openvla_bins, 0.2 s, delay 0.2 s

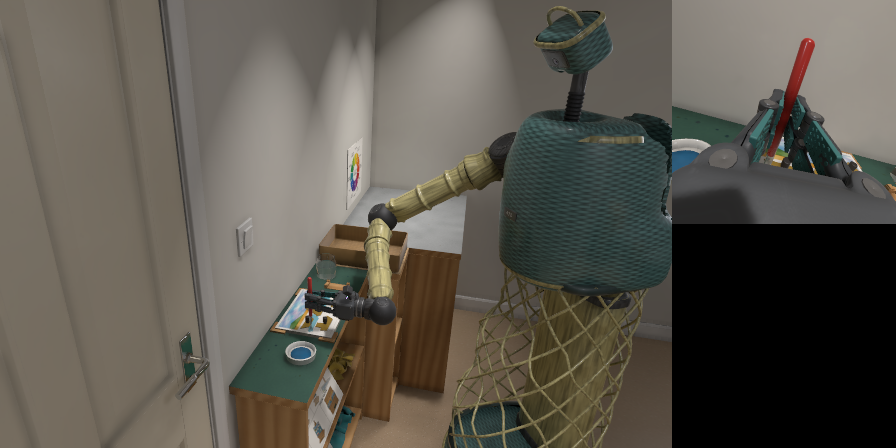R -79 241 1526, -96 -12 25, 28 -40 88, 12. Camera 944, 1 -92 -38

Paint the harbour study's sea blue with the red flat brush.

131 125 137 127 128 128 0
